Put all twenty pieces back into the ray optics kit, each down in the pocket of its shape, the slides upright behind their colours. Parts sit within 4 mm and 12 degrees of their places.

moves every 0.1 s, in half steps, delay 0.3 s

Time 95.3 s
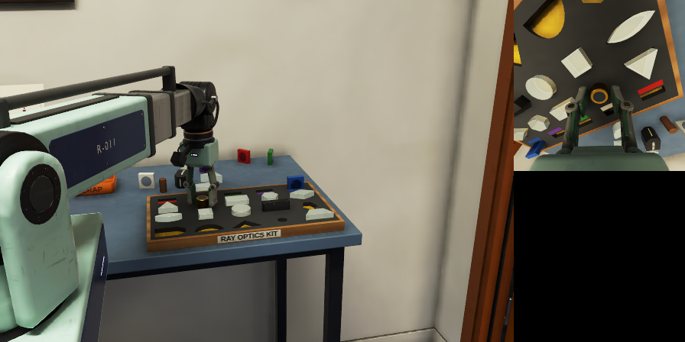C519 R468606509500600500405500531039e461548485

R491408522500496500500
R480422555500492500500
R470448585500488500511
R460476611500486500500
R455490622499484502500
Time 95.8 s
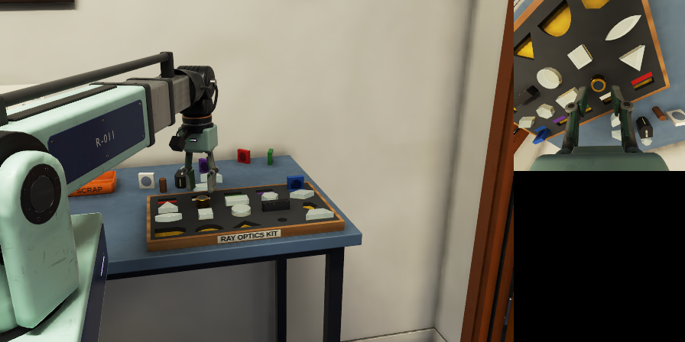C519 R467596510500600500405500530039e461539486

R454496626499482502500
R454500626500482500500
R454502626502482501500
R455506624502482501500
R458520615502484501500
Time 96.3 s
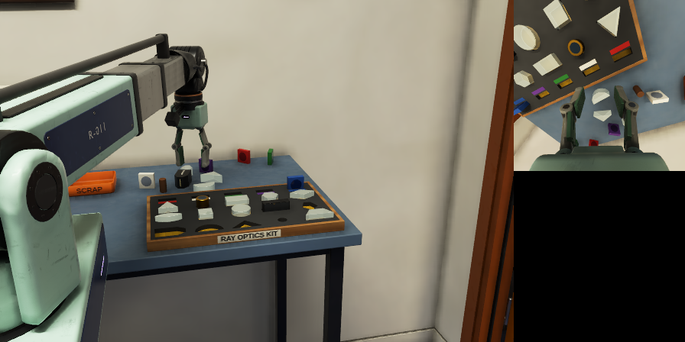C519 R460589530500600499402500521050e455534506

R464536602500486500500
R473550573500490500500
R483554547
R493546523
R496532509502498501500
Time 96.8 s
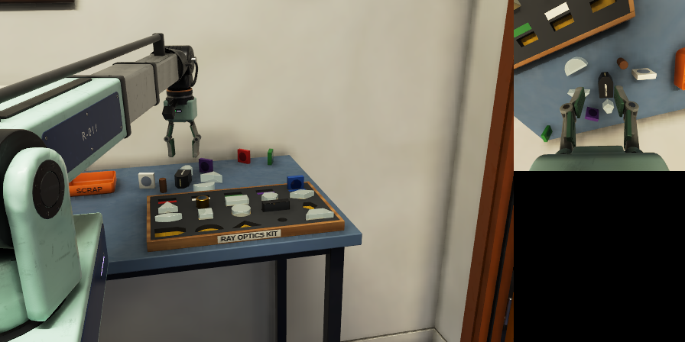C519 R451592554500600500400500509050e448536529

hold
hold
hold
hold
R498512499
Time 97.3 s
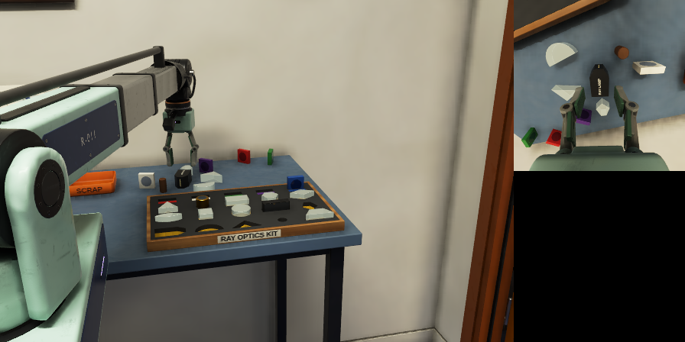C519 R449600560500600500400500506050e447543535

R499526497
R499540497
R501544498
R500538500
R500528500500500500460
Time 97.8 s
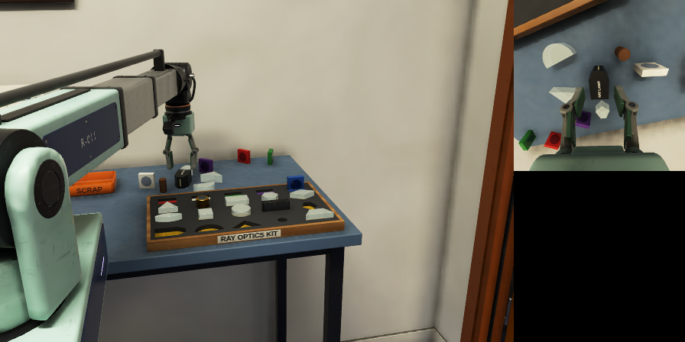C519 R449602560500600500400500506050e446544535

R500514500500500500460
R500506500500500500460
R500502500500500500465
R500498500
R500480494500496500500
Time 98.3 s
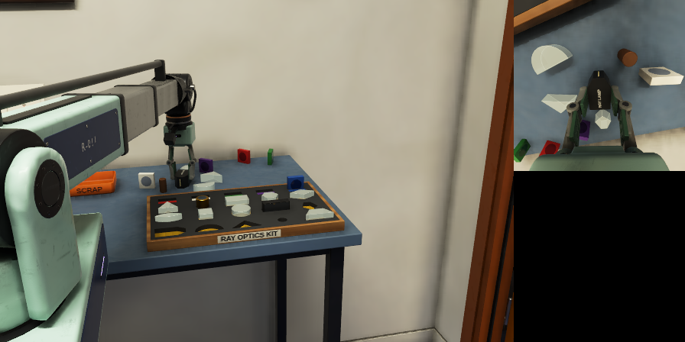C519 R449608559500600500400500506035e446550535

R501460481500488500500
R502446451500468500500
R505446418500448500500
R504458392500432500500
R507468376500422500500
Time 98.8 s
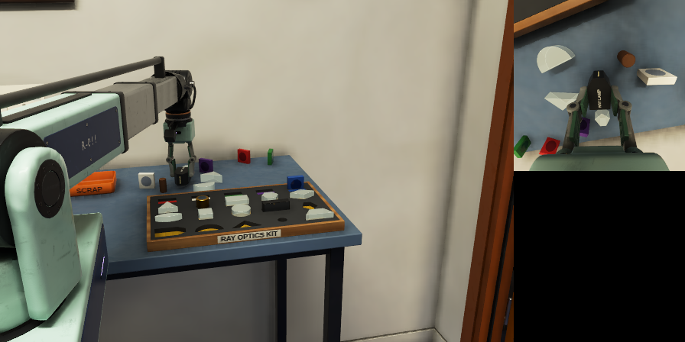C519 R449605558500600500400500503035e446548534

R507478369500416500500
R509486366498414499500
R509492366498414499500
R507496365498414499500
R507498365500414500500
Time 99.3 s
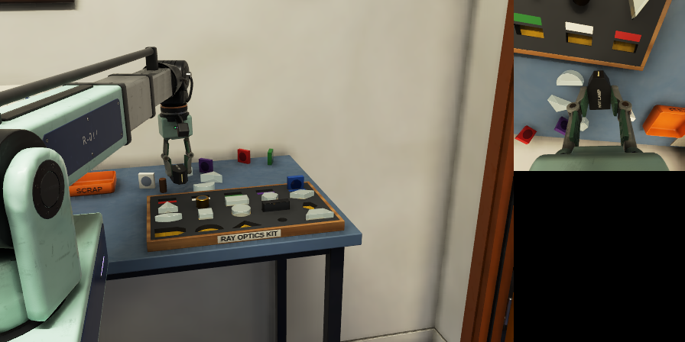C519 R450597536500600500410500456035e447541514

R507498365500414500500
R507500365500412500500
R507500365500412500500
R507502365500412500500
R508502367500414500500
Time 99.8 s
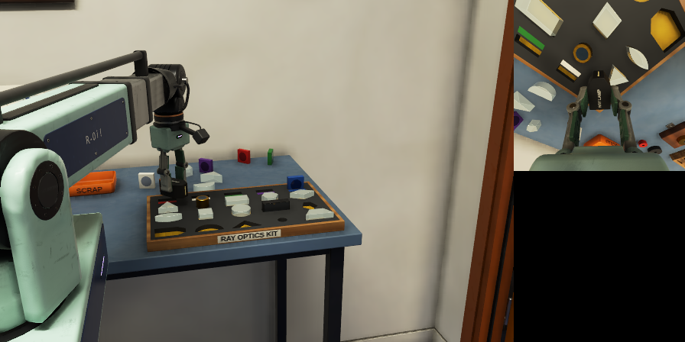C519 R452597509500600500450500413035e448540487

R507504380498422499500
R507508397498434499500
R502514430498456499500
R501520460500474500500
R500520483
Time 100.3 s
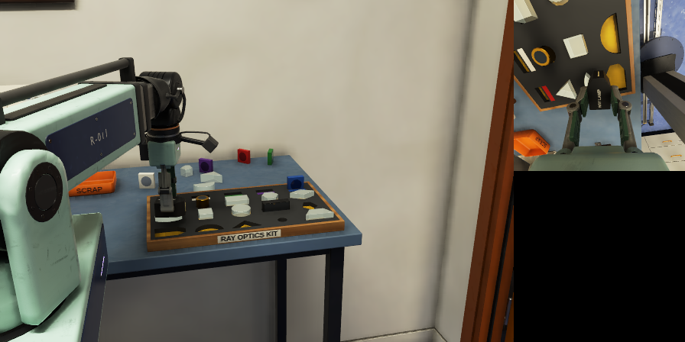C519 R454597484500600500506500400035e449540461

R500516494
hold
hold
hold
hold
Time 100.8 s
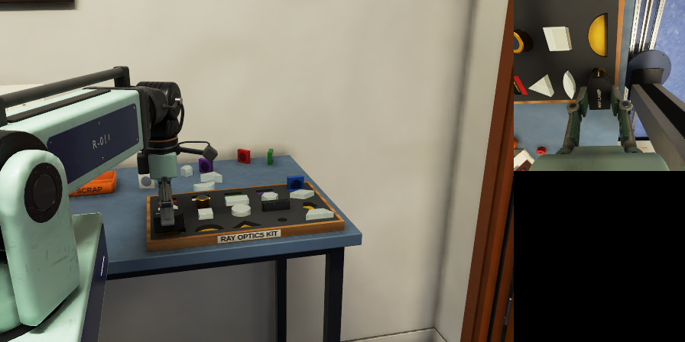C519 R454601477500600500521500402035e449543452

R500504500
R500510500
R500516500
R500518500
R500520500
R500520500
R500514500
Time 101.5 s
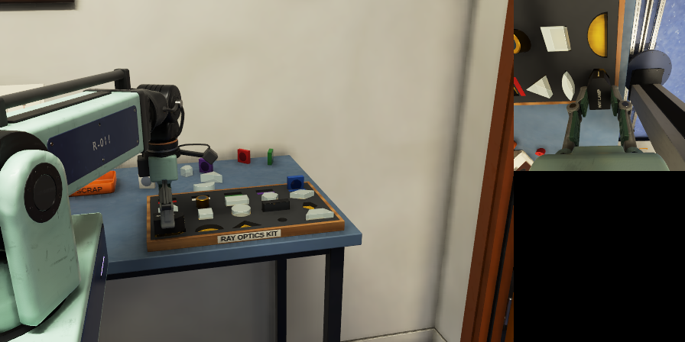C519 R454602477500600500521500402035e449544452

hold
hold
hold
R500502500500500500511
hold
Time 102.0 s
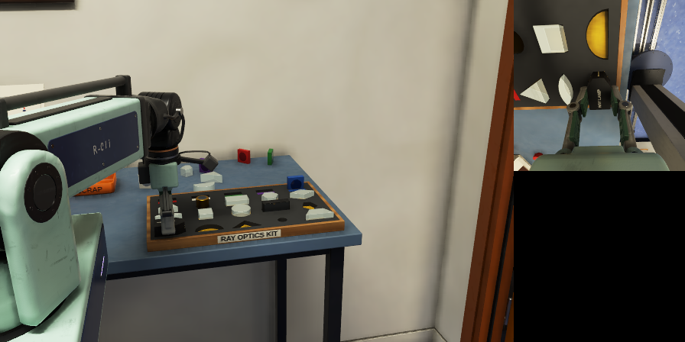C519 R454605477500600500521500402035e449547452

hold
hold
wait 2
R500486500
R500462500
R499430504
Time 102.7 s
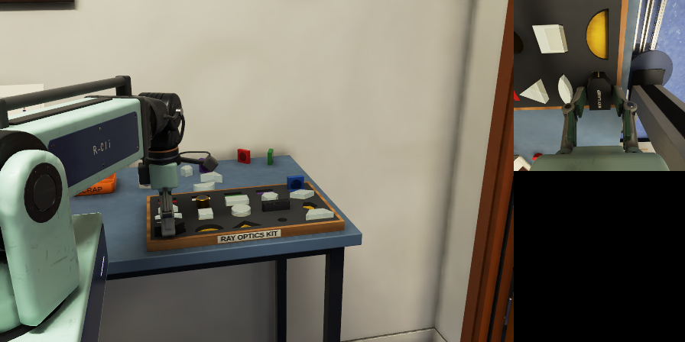C519 R454606477500600500521500402046e449547452

R497400512500502500500
R491396538500504500500
R483416575500508500500
R476446609500512500486
R471472633500514500500
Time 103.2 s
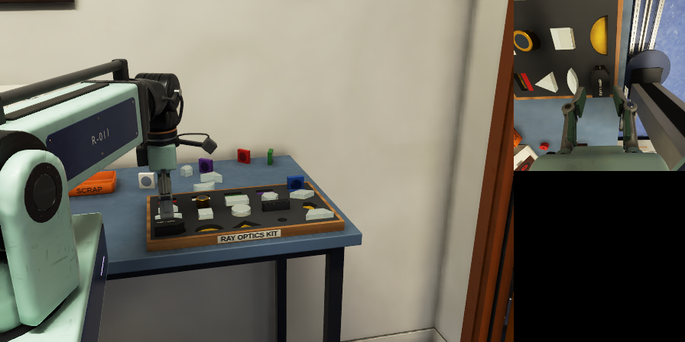C519 R454594478500600500521500402046e449540453

R470488641500514500500
R468496644500516500500
R467500646500516500500
R467504646500516500500
R468508644500516500500
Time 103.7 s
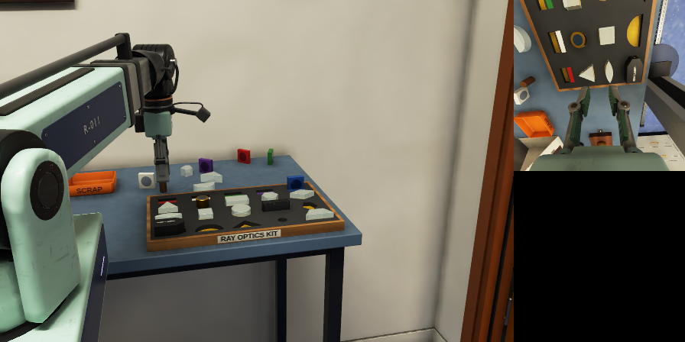C519 R449585500500600500513500401032e446531472

R466516644500516500500
R468528638502514501500
R471544626502514501500
R476556602502510501500
R482562572500508500500
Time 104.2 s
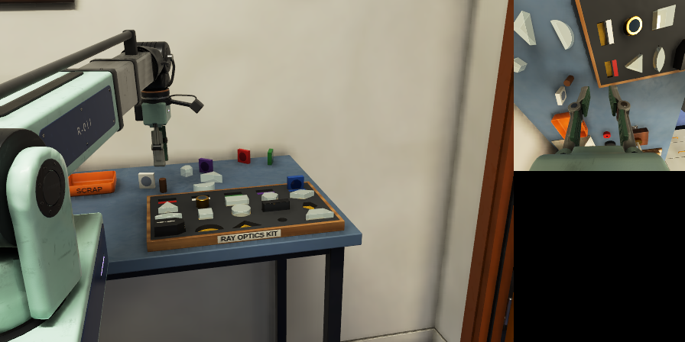C519 R442587528501600499502499400032e441531501

R491554544
R496542522
R499526508
hold
hold
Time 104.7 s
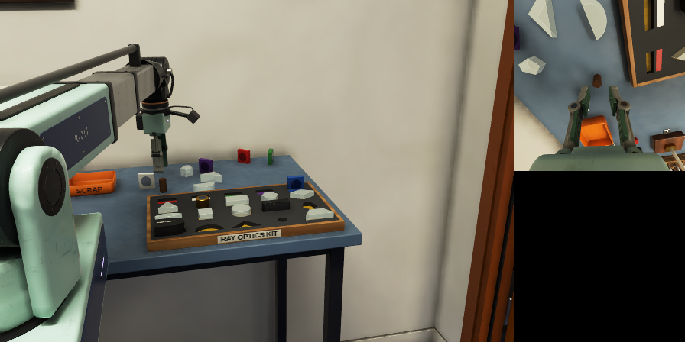C519 R438597545500600499496499400032e437540520

hold
hold
R500508500
R502518501
R502532501
R502542501
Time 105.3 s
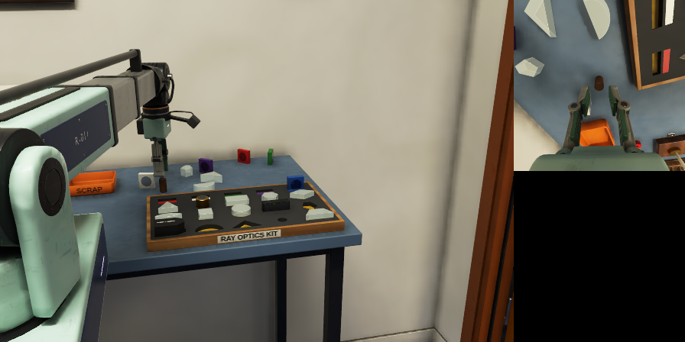C519 R438600546500600500495500400032e437543521

R500538500
R500528500
hold
R500506500
hold
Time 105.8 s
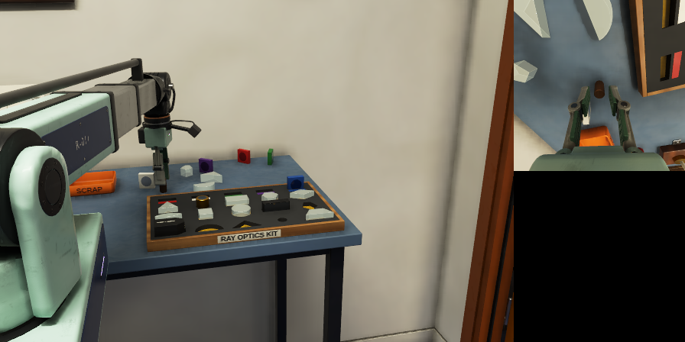C519 R438606546500600500495500400032e437548521

R500500500500500500468
R500500500
hold
hold
hold
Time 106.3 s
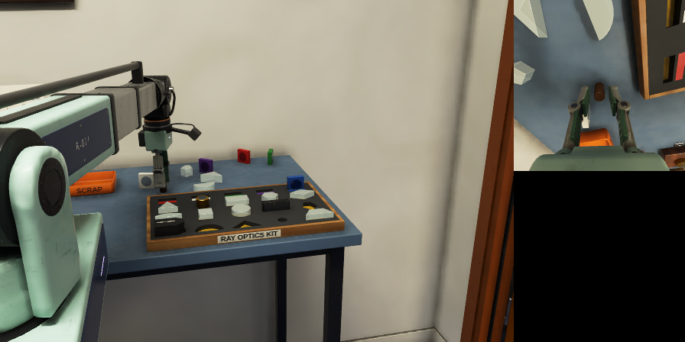C519 R438607546500600500495500400029e437549521

hold
R503486497
R509464493
R528444479500504500500
R556438456500506500500
R584444435500510500500
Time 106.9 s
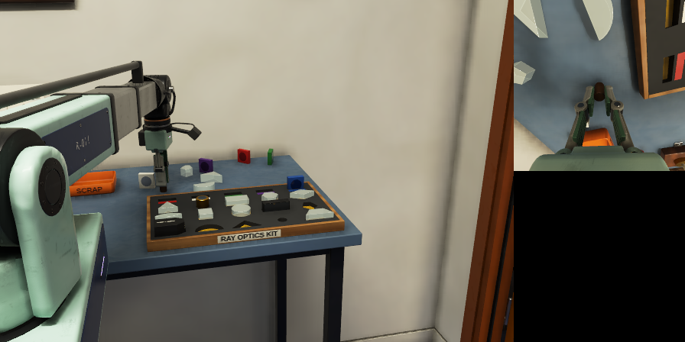C519 R438606546500600500495500400017e437549521

R602456418500510500500
R613470412500512500500
R616480409500512500500
R620488406500512500500
R620492406500512500500
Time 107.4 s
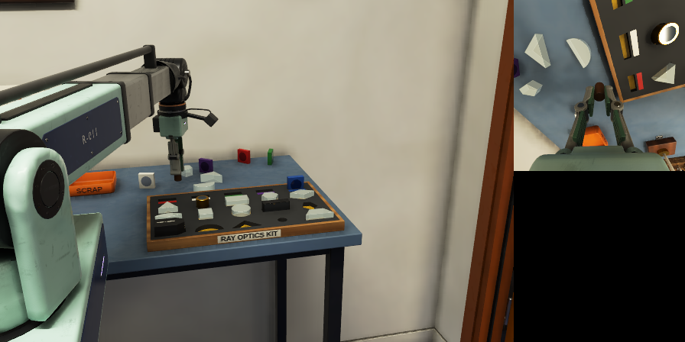C519 R452596535500600500490500400017e447540512

R620496406500512500500
R620500406498512499500
R620502406499512497500
R620504406499512497500
R620504406501512498500
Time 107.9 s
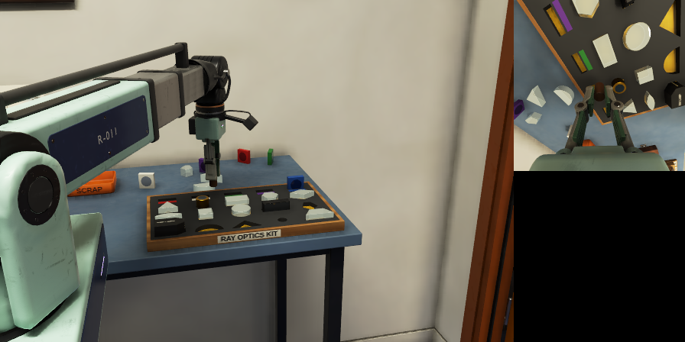C519 R476593517499600501482500402017e467537495

R620506406500512500500
R611510411498512499500
R598514421498510499500
R576518440498508499500
R548524461
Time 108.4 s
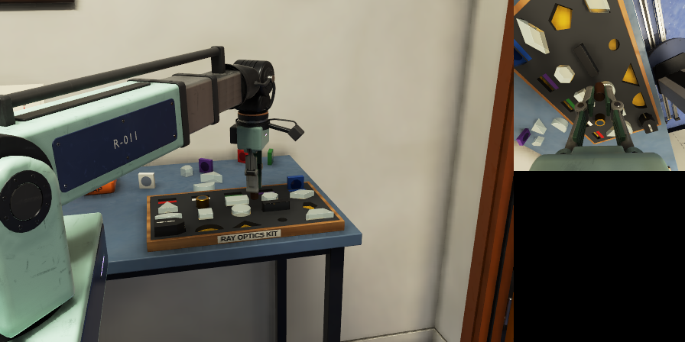C519 R500594499500600501474500403017e487538478

R525524482
R509522493
hold
R500508500
R500504500
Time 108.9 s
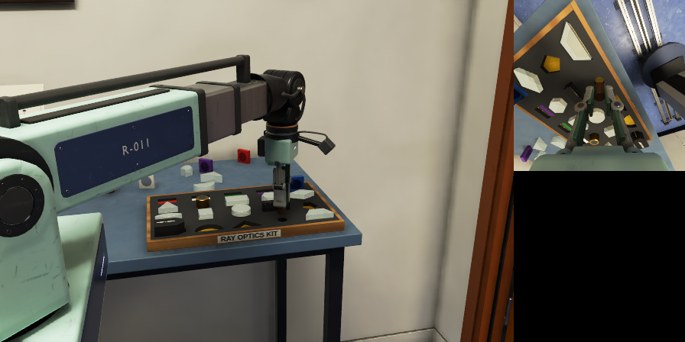C519 R512598489500600500470500405017e498541468

hold
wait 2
R500504500
R500508500
R500514500
R500518500
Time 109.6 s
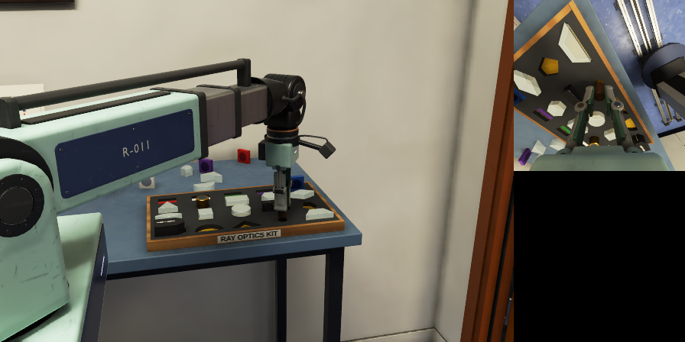C519 R512600489500600500470500405017e499543468

R500520500
R500520500
R500516500
hold
hold
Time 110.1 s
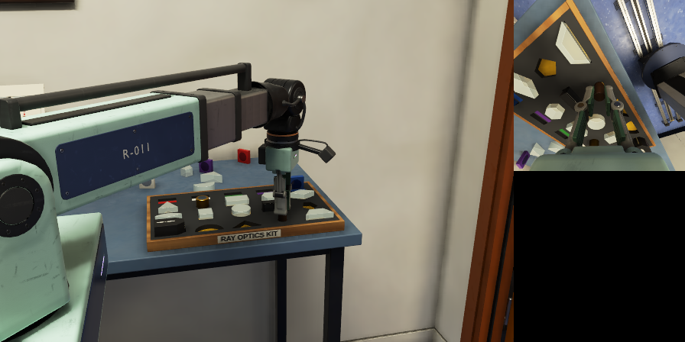C519 R512602489500600500470500405017e499545468

hold
R500500500500500500511
hold
hold
hold
hold
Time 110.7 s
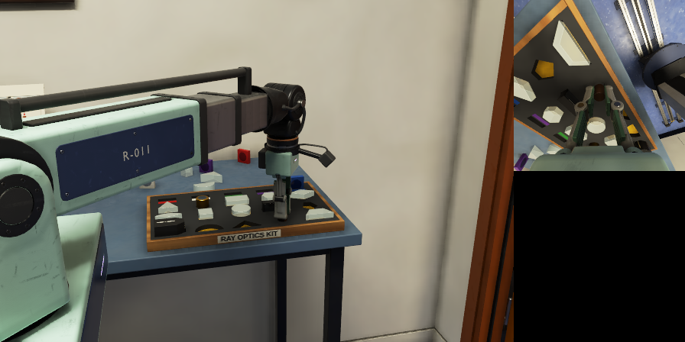C519 R512604489500600500470500405017e499546468

hold
R500496500
R500476500
R499450502
R493418512
R485398526
R471398551500498500500
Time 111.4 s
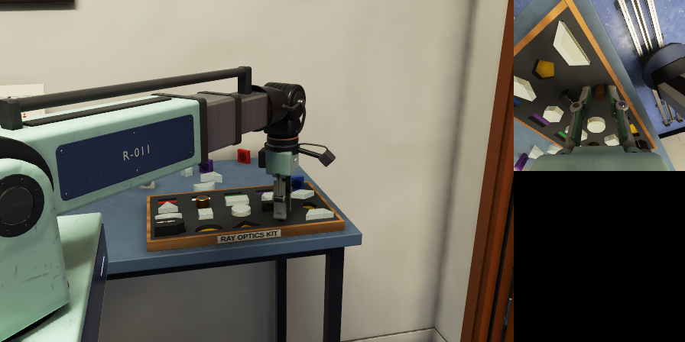C519 R512603489500600500470500405028e499546468

R457410575500494500516
R445436599500492500500
R435460614500492500500
R432482621500492500500
R431492623500492500500
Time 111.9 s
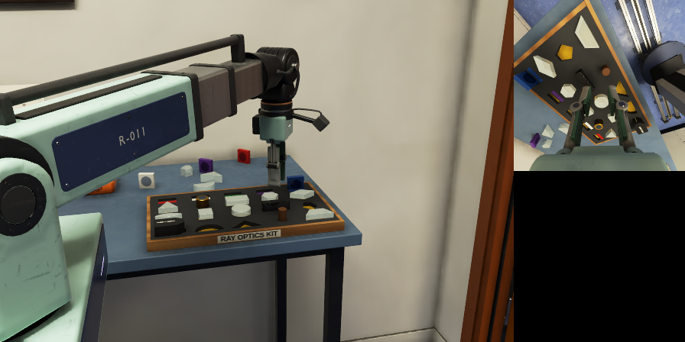C519 R508586495500600500471500404028e496531474

R431498623500492500500
R429500623502492501500
R429502624502492501500
R429504624502492501500
R429510624
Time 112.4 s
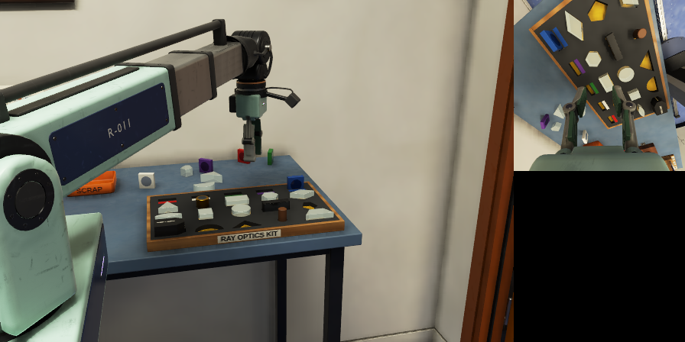C519 R495581519501600499476500403044e485527496

R429516623500494500500
R430528621500492500500
R433538618500492500500
R441554605502492501500
R449566589
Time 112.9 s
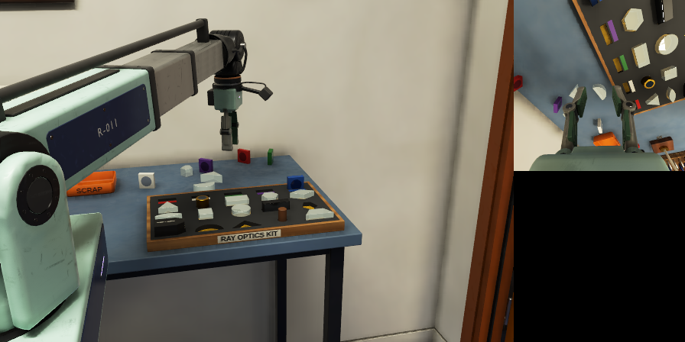C519 R481582543501600500481500402044e474527519

R464572563501496503500
R477566540
R487552521
R494534509
R497520503
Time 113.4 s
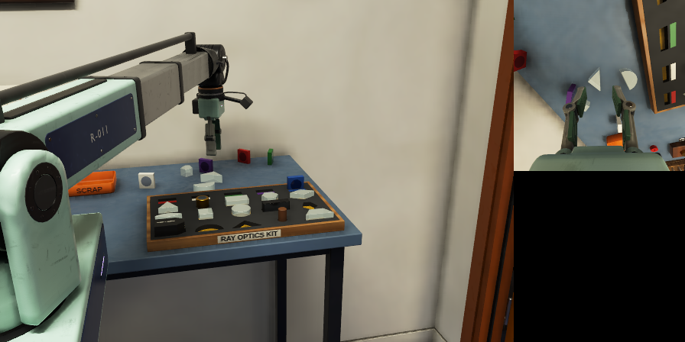C519 R469593563500600500486500401044e464536538

hold
R500504500
hold
hold
R500518500
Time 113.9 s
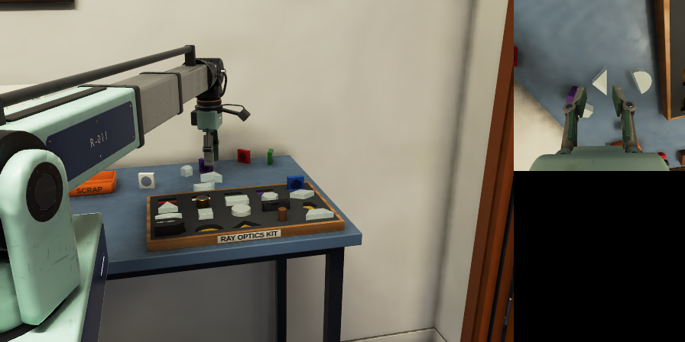C519 R468600565500600500486500401044e463543541

R500536500
R500548500
R500546500
R500536500
R500526500
hold
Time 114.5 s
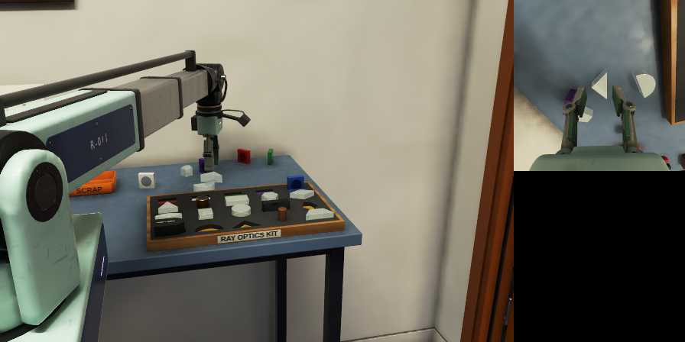C519 R468604565500600500486500401044e464547541

hold
hold
R500500500500500500460
R500500500500500500460
R500500500500500500460
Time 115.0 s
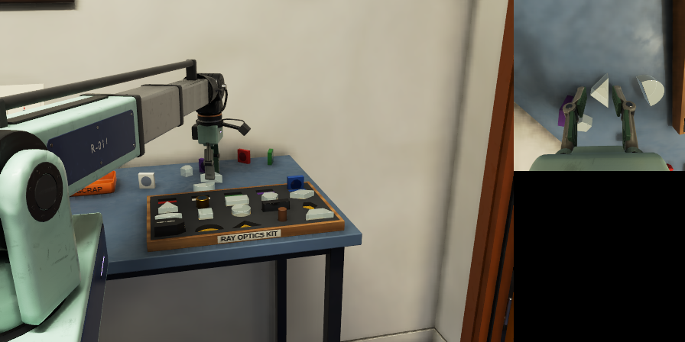C519 R468609565500600500486500401044e464551541

hold
R500500500500500500467
hold
R501488496
R504468491
R511450468500496500500
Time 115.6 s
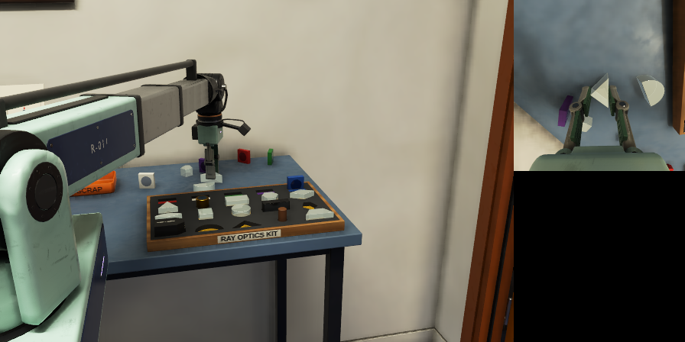C519 R468609565500600500486500401029e464551541

R519444436500492500500
R527452405500488500500
R533464386500486500500
R537474375498484499500
R539484371498484499500
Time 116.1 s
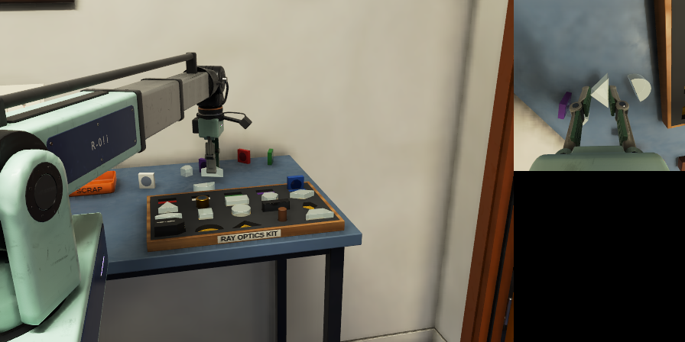C519 R469603562500600500488500401029e465546537

R539490369498484499500
R540496367500484500500
R539498369500482500500
R539500369500482500500
R538500369498482499500
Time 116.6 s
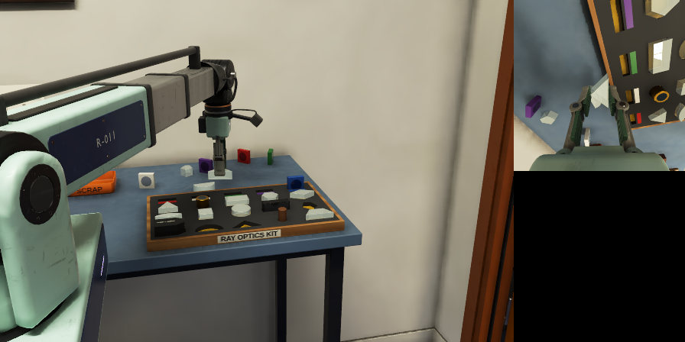C519 R477598538500600500498500400029e470541514

R538500367498484499500
R538500367499484497500
R539502369500484500500
R536504377500484500500
R533506390500486500500
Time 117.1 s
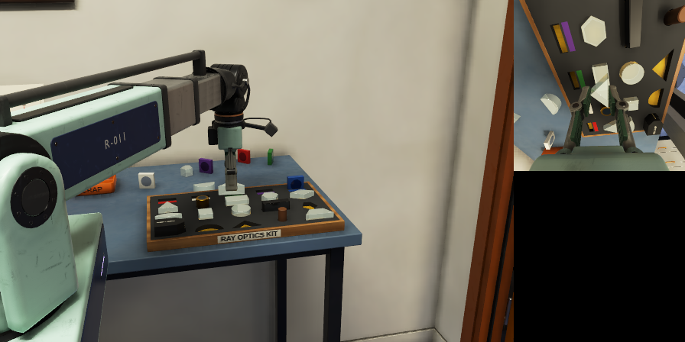C519 R485598512500600500510500400029e476541488

R525512415498490499500
R515518446498494499500
R509520473
R504518491
R501512498
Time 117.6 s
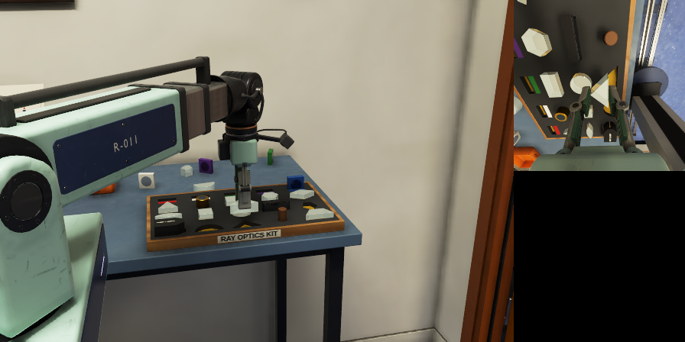C519 R492598488500600501520501402029e481542466

hold
hold
hold
R500504500
R500510500
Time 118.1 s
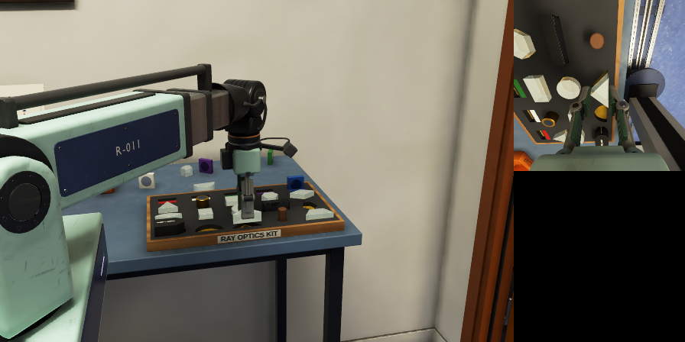C519 R493602485500600500521500402029e482544463

R500514500
R500518500
R500520500
R500520500
R500514500
R500508500
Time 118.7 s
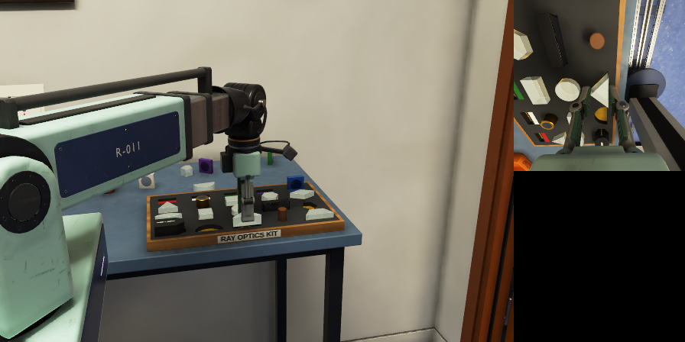C519 R493604485500600500521500402029e482546463

hold
hold
R500502500500500500510
hold
hold
hold
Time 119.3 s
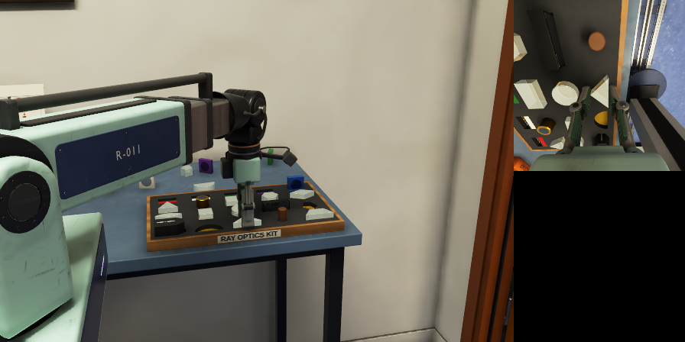C519 R493606485500600500521500402029e482548463

R500496500
R499474502
R498448506
R492422525500504500500
R485412548500510500500
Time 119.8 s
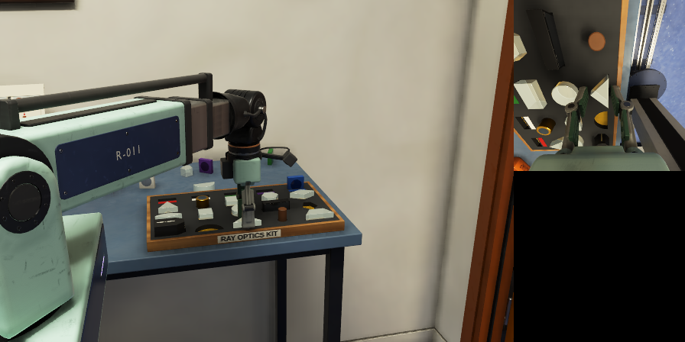C519 R493606485500600500521500402039e482548463

R475430583500516500500
R467456610500522500487
R459480628500526500500
R458492638500528500500
R455498639500528500500
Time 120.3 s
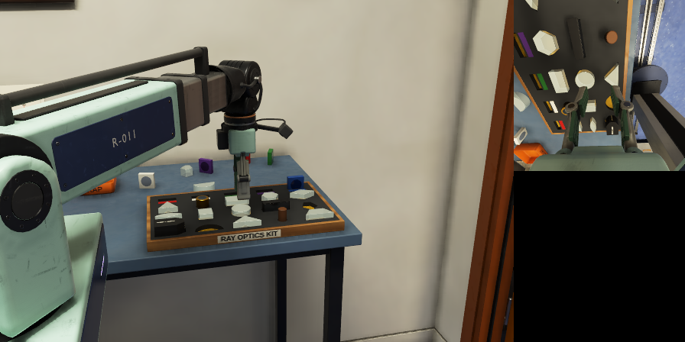C519 R490592493500600500516500401039e480537469

R455500639502528501500
R455500639502528501500
R457500640502528501500
R457502640500528500500
R457502640500528500500
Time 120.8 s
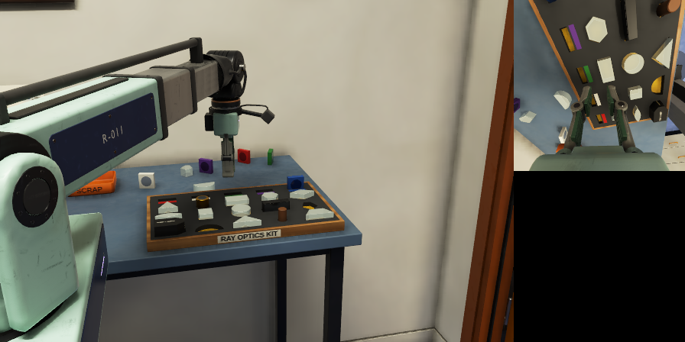C519 R482591520500600500497500400026e474535494

R457504640500528500500
R455504639502528501500
R457508640502528501500
R456512637502528501500
R460516633500526500500
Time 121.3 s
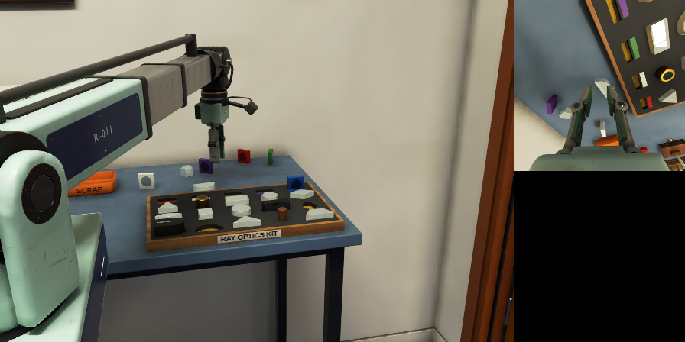C519 R473591548500600499478499403026e468535521

R462522623500524500500
R468528601500520500500
R475530578502516501500
R483528549
R491522527
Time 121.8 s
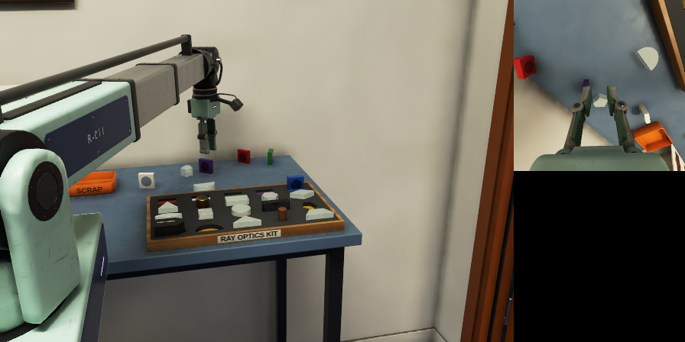C519 R464594574500600499460500408026e461537547

hold
hold
hold
hold
R500508500500502500500
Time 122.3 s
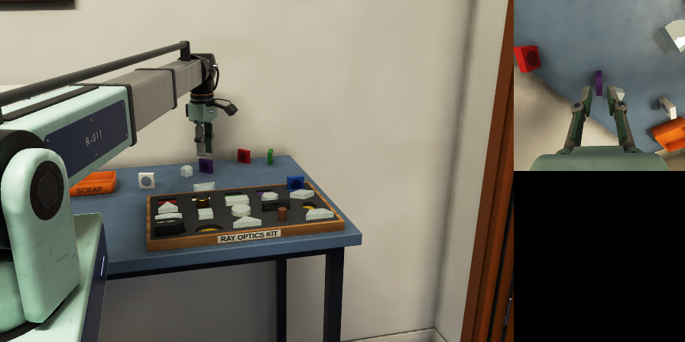C519 R462599582500600500455500411026e458542557

R500518500
R500532500
R500542500
R500538500
R500528500
hold
